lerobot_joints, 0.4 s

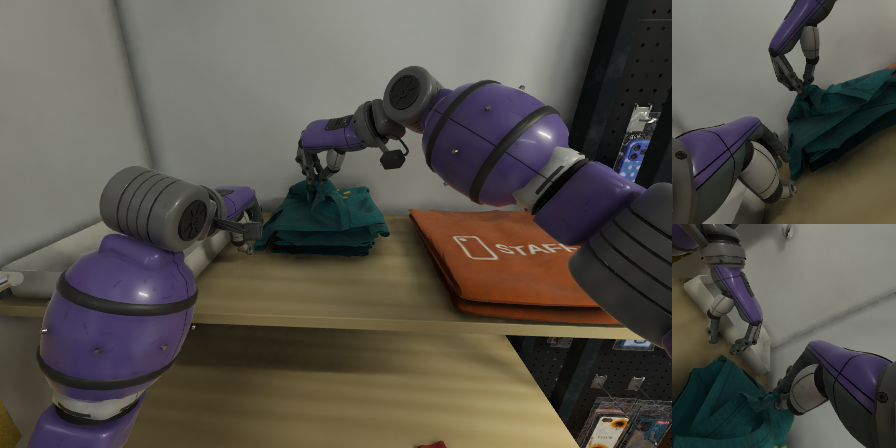R joints 120 12 -67 52 100 -52 -52, 686 71 1264, 54 25 -80, 9 93 36, 0, tips 13 37 125, 22 49 125, 6 52 126, -13 47 122. L joints 70 16 -13 115 10 -92 18, 610 172 1179, 50 0 -86, -86 0 -50, 26, tips 15 -26 124, 21 -68 125, 4 -68 125, -13 -69 122. Torso joints 460. Base. Head 3 22. Camera 166 5 1385, 93 5 -37, 5 -100 0
{"right_j1.pos": 120.0, "right_j2.pos": 11.6, "right_j3.pos": -67.2, "right_j4.pos": 52.4, "right_j5.pos": 100.5, "right_j6.pos": -51.6, "right_j7.pos": -52.0, "right_grip.pos": 0, "right_thumb_x.pos": 13.2, "right_thumb_y.pos": 37.3, "right_thumb_z.pos": 125.3, "right_index_x.pos": 22.2, "right_index_y.pos": 49.3, "right_index_z.pos": 125.4, "right_middle_x.pos": 6.4, "right_middle_y.pos": 52.5, "right_middle_z.pos": 126.2, "right_ring_x.pos": -12.5, "right_ring_y.pos": 46.8, "right_ring_z.pos": 122.1, "left_j1.pos": 70.4, "left_j2.pos": 15.5, "left_j3.pos": -12.6, "left_j4.pos": 115.0, "left_j5.pos": 10.1, "left_j6.pos": -92.3, "left_j7.pos": 17.7, "left_grip.pos": 28, "left_thumb_x.pos": 14.7, "left_thumb_y.pos": -26.1, "left_thumb_z.pos": 124.1, "left_index_x.pos": 21.2, "left_index_y.pos": -67.5, "left_index_z.pos": 125.4, "left_middle_x.pos": 3.7, "left_middle_y.pos": -67.6, "left_middle_z.pos": 125.4, "left_ring_x.pos": -13.0, "left_ring_y.pos": -68.6, "left_ring_z.pos": 122.0, "t1.pos": 460.5, "forward.pos": 0.0, "left.pos": 0.0, "turn_left.pos": 0.0, "pan.pos": 3.0, "tilt.pos": 22.0}

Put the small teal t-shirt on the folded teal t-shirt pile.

{"right_j1.pos": 118.3, "right_j2.pos": 12.9, "right_j3.pos": -64.9, "right_j4.pos": 52.8, "right_j5.pos": 102.2, "right_j6.pos": -51.1, "right_j7.pos": -55.4, "right_grip.pos": 0, "right_thumb_x.pos": 19.0, "right_thumb_y.pos": 72.4, "right_thumb_z.pos": 108.5, "right_index_x.pos": 18.8, "right_index_y.pos": 31.0, "right_index_z.pos": 117.0, "right_middle_x.pos": 5.2, "right_middle_y.pos": 41.0, "right_middle_z.pos": 120.0, "right_ring_x.pos": -12.5, "right_ring_y.pos": 46.6, "right_ring_z.pos": 122.0, "left_j1.pos": 70.9, "left_j2.pos": 15.3, "left_j3.pos": -12.8, "left_j4.pos": 113.7, "left_j5.pos": 10.0, "left_j6.pos": -92.0, "left_j7.pos": 17.6, "left_grip.pos": 28, "left_thumb_x.pos": 14.6, "left_thumb_y.pos": -26.7, "left_thumb_z.pos": 124.1, "left_index_x.pos": 21.2, "left_index_y.pos": -66.7, "left_index_z.pos": 125.4, "left_middle_x.pos": 3.7, "left_middle_y.pos": -67.2, "left_middle_z.pos": 125.5, "left_ring_x.pos": -12.9, "left_ring_y.pos": -68.7, "left_ring_z.pos": 122.0, "t1.pos": 460.5, "forward.pos": -0.2, "left.pos": 0.0, "turn_left.pos": 0.0, "pan.pos": 3.0, "tilt.pos": 22.1}
